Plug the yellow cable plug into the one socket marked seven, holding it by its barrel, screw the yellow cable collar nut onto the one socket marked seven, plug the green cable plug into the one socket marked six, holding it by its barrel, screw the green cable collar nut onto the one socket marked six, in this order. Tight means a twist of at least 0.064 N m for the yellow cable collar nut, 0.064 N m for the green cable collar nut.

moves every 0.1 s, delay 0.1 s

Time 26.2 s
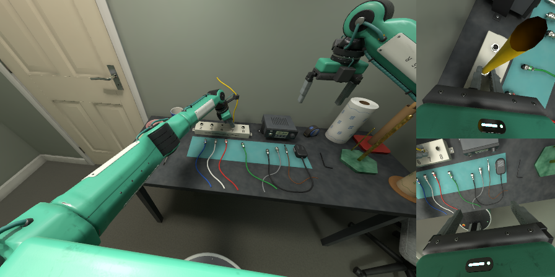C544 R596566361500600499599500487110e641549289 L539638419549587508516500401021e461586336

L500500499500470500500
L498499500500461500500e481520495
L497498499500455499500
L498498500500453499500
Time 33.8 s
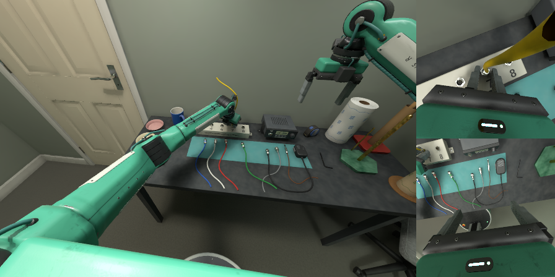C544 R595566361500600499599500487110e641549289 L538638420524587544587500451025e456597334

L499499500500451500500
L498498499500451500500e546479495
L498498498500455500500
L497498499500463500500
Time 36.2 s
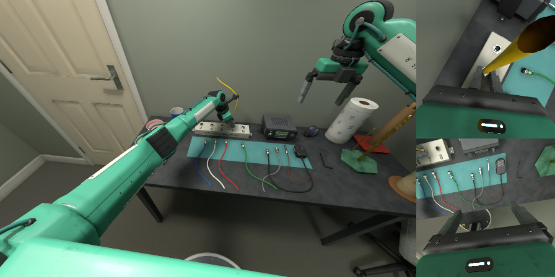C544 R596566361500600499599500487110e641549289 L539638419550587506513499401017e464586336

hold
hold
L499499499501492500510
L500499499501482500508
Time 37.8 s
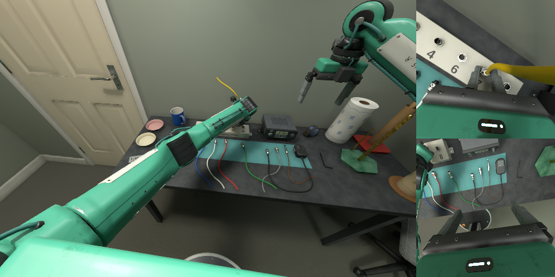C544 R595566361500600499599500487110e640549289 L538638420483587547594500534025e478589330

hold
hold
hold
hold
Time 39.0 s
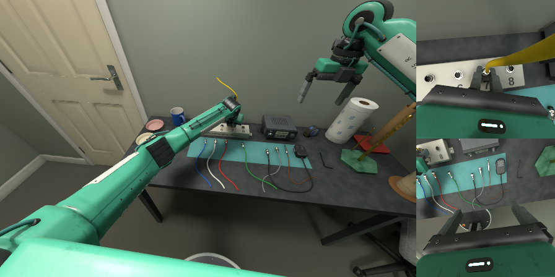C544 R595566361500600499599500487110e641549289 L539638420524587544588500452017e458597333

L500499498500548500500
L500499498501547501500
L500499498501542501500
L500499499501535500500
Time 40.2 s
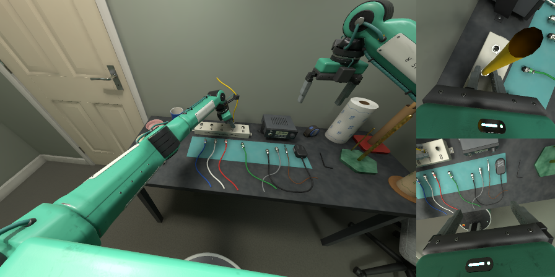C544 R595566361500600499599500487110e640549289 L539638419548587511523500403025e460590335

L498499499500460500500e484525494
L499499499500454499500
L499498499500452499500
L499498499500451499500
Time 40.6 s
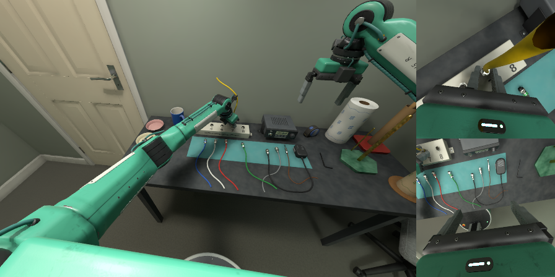C544 R595566361500600499599500487110e641549289 L539638420532587538576500435025e455599333

L499499499500451499500
L498499500500451500500
L498499499500450500500e546479496
L498499499500455500500
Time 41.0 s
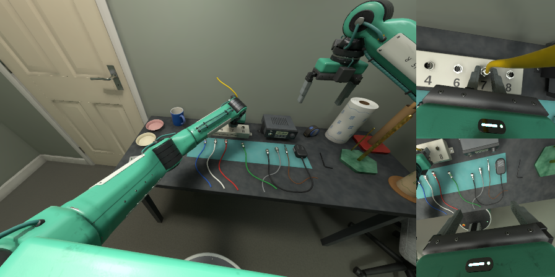C544 R595566361500600499599500487110e641549289 L538638420504587550600500492025e464598331

L497498499500462500500
L498499498500476500500
L498498498500491500500
L497499498
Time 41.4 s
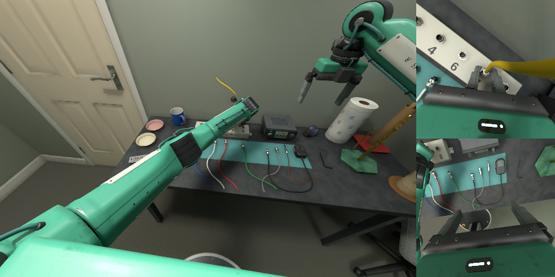C544 R595566361500600499599500487110e640549290 L538638420481586547593500537025e481588328

hold
hold
L499498498500508500490
L500498498500518500500
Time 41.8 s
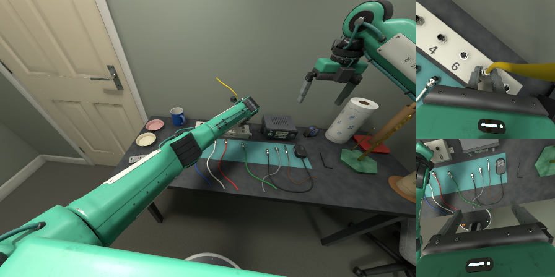C544 R595566361500600499599500487110e640549289 L538638420482586547593500536025e481588328

L499499500500531500500
L500499500500542500496e456518507
L500499499500548500500
L500499499500550500500
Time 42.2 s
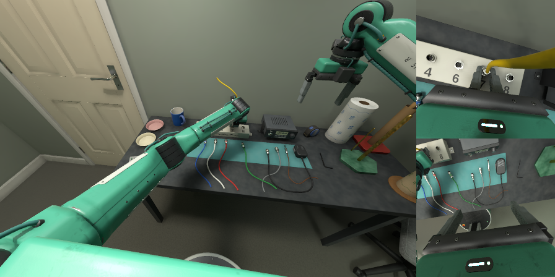C544 R595566361500600499599500487110e640549290 L538638420507587549599500487017e467596331

L500499499500549500500
L500499498501548501500
L500499498501548501500
L500499498501547500500
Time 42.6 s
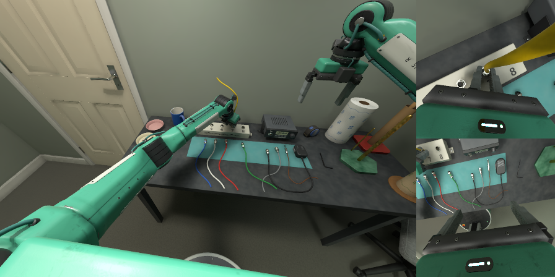C544 R596566361500600499599500487110e641549289 L539638420540587529559500419017e455597334

L500499498501542500500
L500499499501536500500
L500499499501522500500
hold
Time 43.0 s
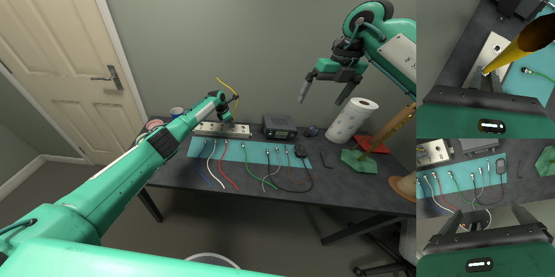C544 R595566361500600500599500487110e641549289 L539638419550587506513499401017e464587335

L500499499501501500500
L499499499501500500500
hold
hold
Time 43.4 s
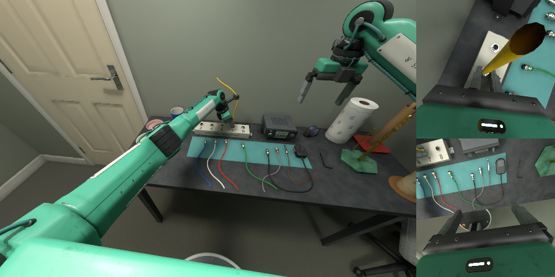C544 R595566361500600499599500487110e641549289 L539638419550587505511500401017e465587335

L500499499500492500510
L500499499500482500508
L499499499500469500500
L497499499500458500500e482528493
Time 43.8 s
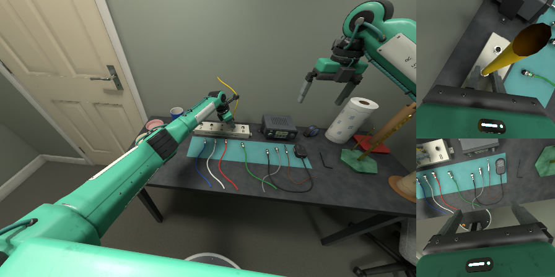C544 R595566361500600499599500487110e640549289 L539638419547587514528500404025e461590335

L498498499501453499500
L499498500501452499500
L499499500500451499500
L499499500500451499500
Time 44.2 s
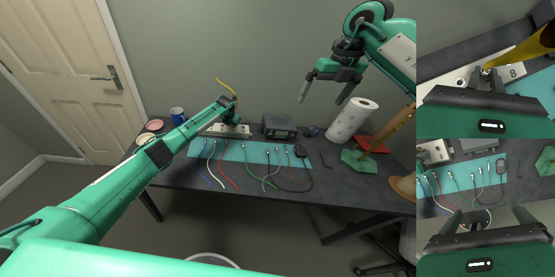C544 R595566361500600499599500487110e641549289 L539638420525587544587500451025e458600332

R499499499 L498499499500450500500e536486497
L498499499500451500500
L497498499500456500500
L498499498500464500500
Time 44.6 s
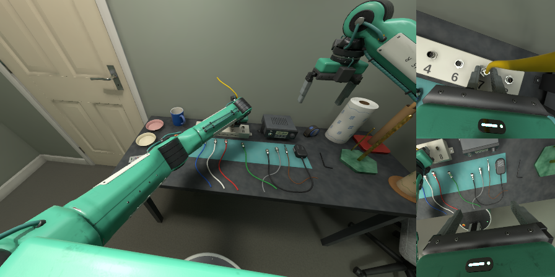C544 R595566361500600499599500487110e640549289 L538638420495586550599500511025e469596331

L498498498500478500500
hold
hold
L498499498500500500500
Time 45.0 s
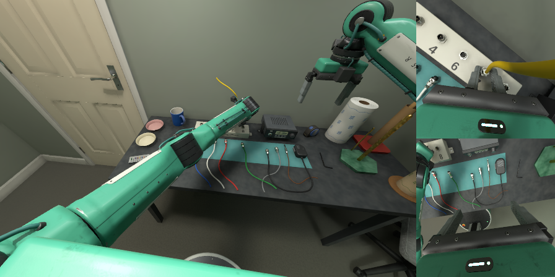C544 R595566361500600499599500487110e640549289 L538638420481586547593500537025e482588328

hold
L500499498500501500490
L499499498500507499500
L499499499500516499500
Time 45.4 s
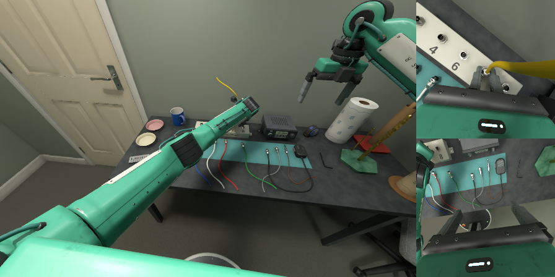C544 R595566361500600500599500487110e640549289 L538638420481586547593501536017e482588328

L499499499500530500500e464518508
L500499499500542500496
L500499499500548500500
L500499499500549500500
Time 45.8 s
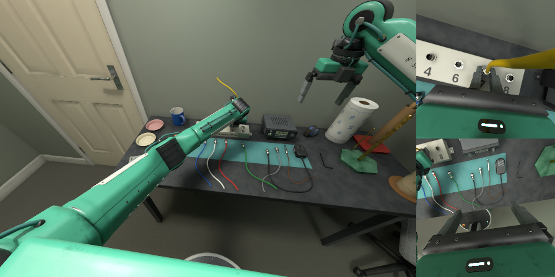C544 R595566361500600499599500487110e641549289 L538638420510587549598500480017e463598332

L500499499501550500500
L500499498501548501500
L501499498501547501500
L501499498501547500500
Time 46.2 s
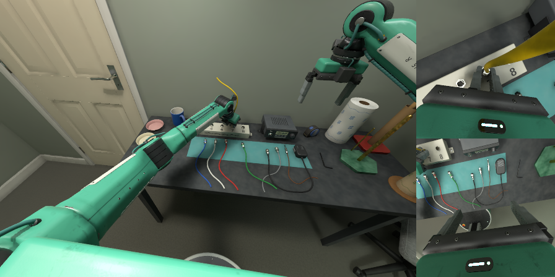C544 R596566361500600499599500487110e641549289 L539638420539587530561500421017e456598333

L501499498501543500500
L500499499501536500500
L500499498501523500500
L500499499501509500500
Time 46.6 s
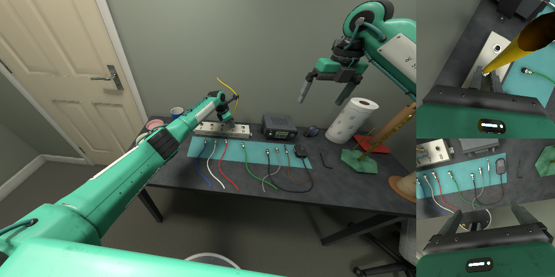C544 R596566361500600499599500487110e641549289 L539638419550587506513499401017e464588335

L500499499501502500500
hold
L500499499501499500510
L500499499501493500508
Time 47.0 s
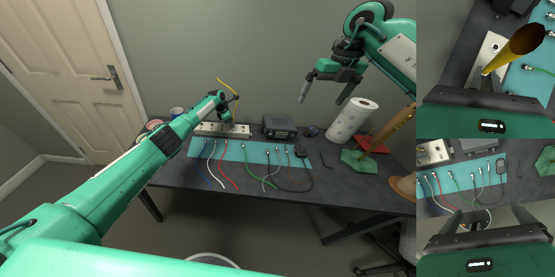C544 R596566361500600499599500487110e641549289 L539638419550587505511500401017e465587335

L500499499500485500500
L498499499500472500500
L496498499500459500500e482529493
L497498499500452499500
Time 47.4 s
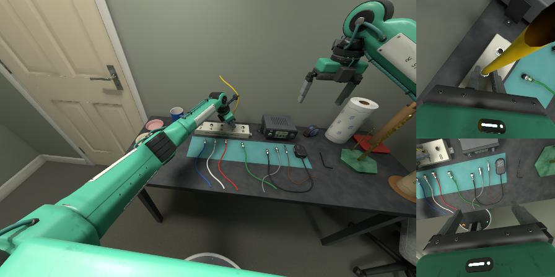C544 R595566361500600499599500487110e641549289 L539638419543587524549500413025e457597333

L498498500500451499500
L499499500500451500500
L499499499500451500500
L498500499500451499500e534488498
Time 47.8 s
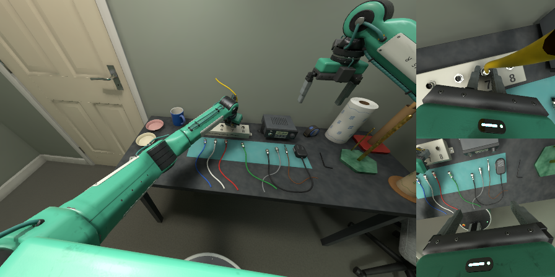C544 R595566361500600499599500487110e640549289 L539638420517587547594500466025e462600331

L497500499500451499500
L497498499500456500500
L498498498500463500500
L498498498500476500500
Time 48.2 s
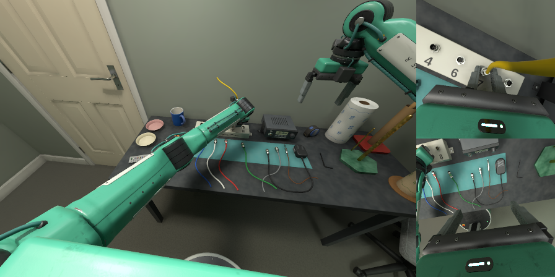C544 R595566361500600499599500487110e640549289 L538638420486587548596500529025e479592329

L498499498500490500500
hold
hold
hold
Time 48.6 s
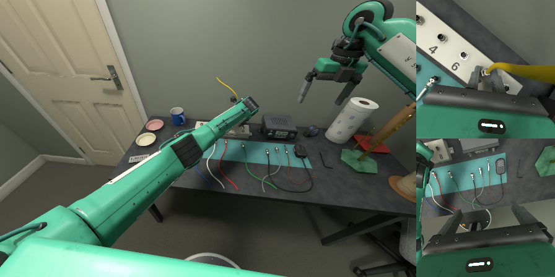C544 R595566361500600499599500487110e640549289 L538638420481587546593500537025e482589328

L500498498500502500490
L499498498500508500500
L499499498500517500500
L500499499500531500500
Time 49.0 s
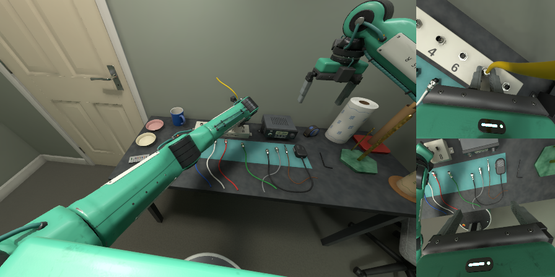C544 R595566361500600499599500487110e640549289 L538638420487587548597500526017e477593329

L500499499500542500500e456519507
L500499499500548500496
R499499499 L500499499501549500500
L500499499501549500500
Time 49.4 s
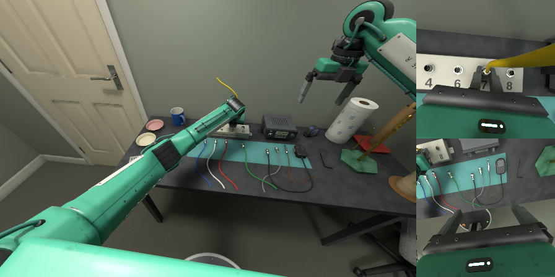C544 R596566361500600500599500487110e641549289 L539638420516587547595500469017e463599331

L500499499501548501500
L500499498501549501500
L500499498501548500500
L500499498501543500500
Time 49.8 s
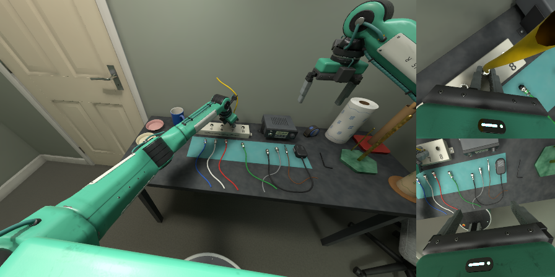C544 R596566361500600499599500487110e641549289 L539638419545587521543500410017e457596334

L500499498501535501500
L500499498501520501500
L500499499501507500500
hold
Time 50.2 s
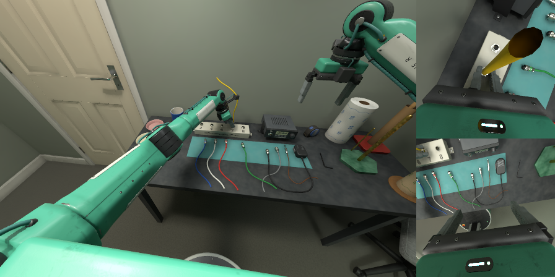C544 R595566361500600499599500487110e640549289 L539638419549587506512500401017e465588335

hold
L499499499500492500510
L500499499500482500508
L499499499500469500500
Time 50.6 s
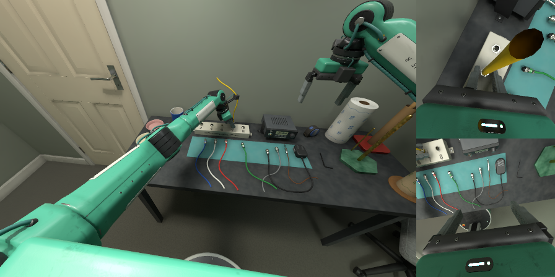C544 R595566361500600499599500487110e640549289 L539638419549587509519500402026e464589335

L497498499500459500500
L497498499500453499500
L498499499500451499500
L499499500500451499500
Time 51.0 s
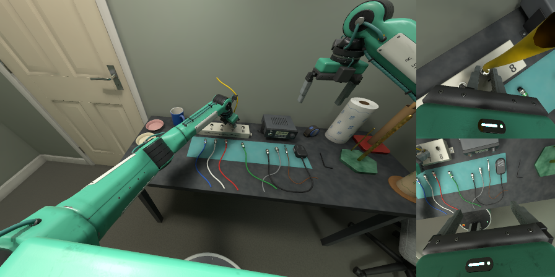C544 R595566361500600499599500487110e641549289 L539638420532587538577500436025e456600332

L499499500500451500500
L498499500500451500500
L498499499500451500500
L497498498500456500500
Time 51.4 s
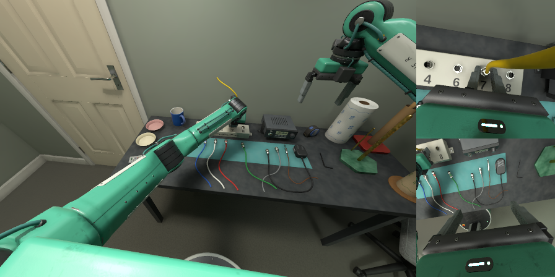C544 R595566361500600499599500487110e640549289 L538638420499587550600500502025e470597330

L498499498500463500500
L498499498500477500500
hold
L497499498
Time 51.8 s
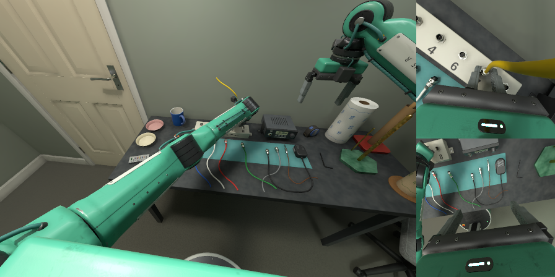C544 R595566361500600499599500487110e640549290 L538638420481587546593500537025e482589327

L498498498500500500500
L499498498500501500490
L499498498500507500500
L498499499500516500500
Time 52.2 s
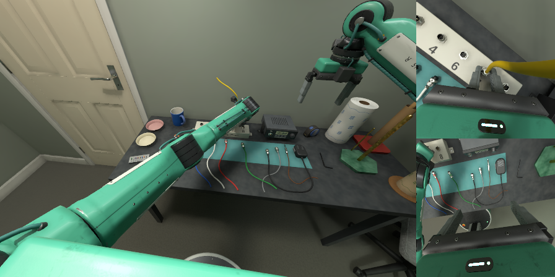C544 R595566361500600499599500487110e640549289 L538638420482587547593500536017e483589327

L499499500500530500500
L499499499500542500500e457522507
L500499499500548500496
L500499499500549500500
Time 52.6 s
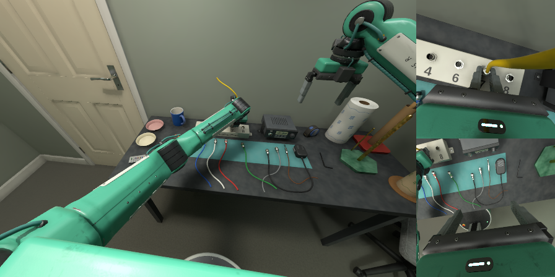C544 R595566361500600499599500487110e640549289 L538638420506587549599500488017e469598330

L500499499501549500500
L500499498501549500500
L501499498501549500500
L501499498501547501500
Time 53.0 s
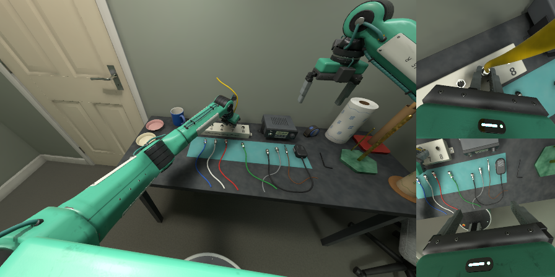C544 R596566361500600499599500487110e641549289 L539638419537587533567499426017e457601332

L501499498501543501500
L501499498501537500500
L500499498501522500500
hold
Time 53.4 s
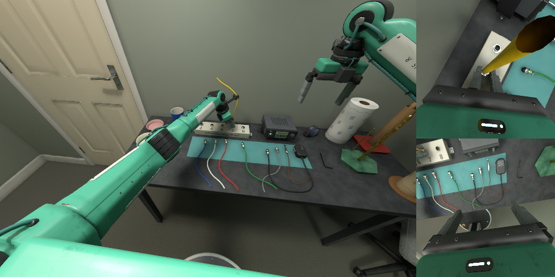C544 R596566361500600499599500487110e641549289 L539638419549587506513499401017e465588335

L500499498501501500500
hold
L500499498501499500510
L500499499500493500508
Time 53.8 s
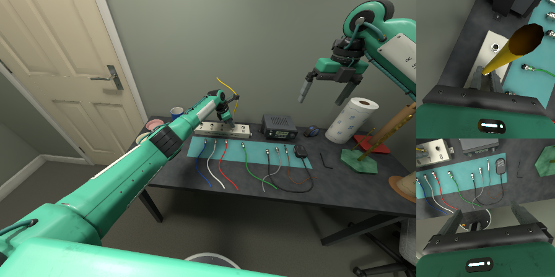C544 R596566360500600499599500487110e641549289 L539638419549587506512500401017e465588335

L499499499500484500500
L497499499500471500500
L496498500501460499500
L498498500500454499500e488518494
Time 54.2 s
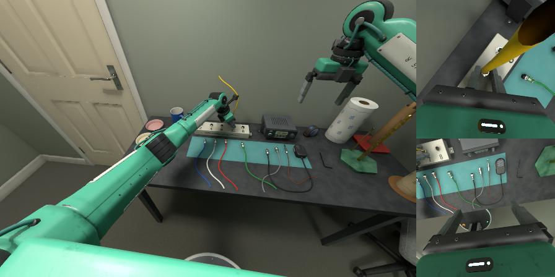C544 R595566361500600499599500488110e640549289 L539638419543587524549500413025e457598333

L499499499500452499500
L499499500500451500500
L498499499500451500500
L498498500500451499500
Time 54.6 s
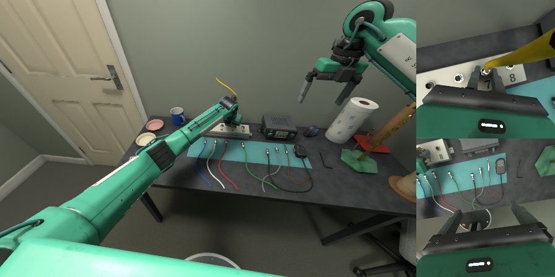C544 R595566361500600499599500487110e640549289 L538638420517587547594500466025e461600331

L497499499500451499500
L498498499500455500500
L498498498500462500500
L498499498500476500500
